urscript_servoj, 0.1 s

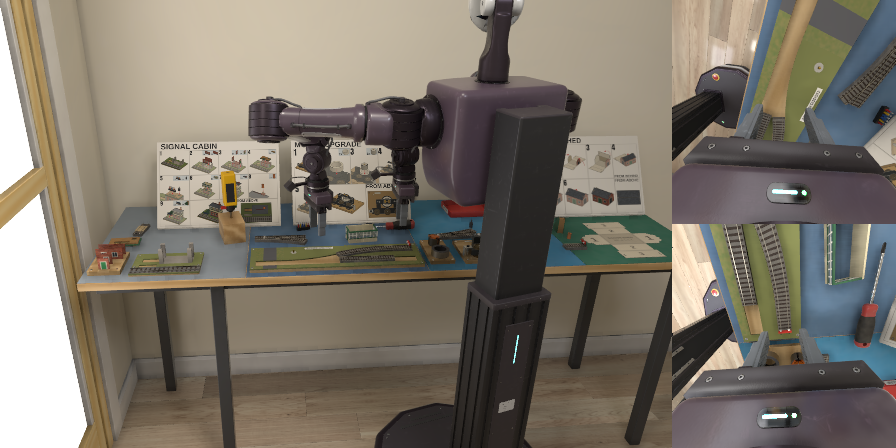R joints 95 1 -111 99 -68 1 -68, 360 56 117, 0 0 -100, 97 -25 0, 43. L joints 95 72 -115 116 -71 -7 45, 382 322 115, -1 -1 -100, 100 4 -1, 59. Torso joints 792. Base. Camera -1077 814 792, 86 -32 -40, -35 -94 1
servoj([1.6507, 0.0154, -1.9443, 1.7365, -1.1925, 0.0161, -1.1811]) # right
rq_move(155) # right
servoj([1.6630, 1.2545, -2.0020, 2.0247, -1.2474, -0.1176, 0.7802]) # left
rq_move(118) # left
set_torso([0.792])
set_base([0.000, 0.000, 0.0000])

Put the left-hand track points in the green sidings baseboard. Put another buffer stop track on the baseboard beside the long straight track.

servoj([1.6503, 0.0186, -1.9453, 1.7389, -1.1907, 0.0150, -1.1826]) # right
servoj([1.6634, 1.2516, -2.0014, 2.0266, -1.2488, -0.1184, 0.7848]) # left
set_base([0.000, -0.002, -0.0031])
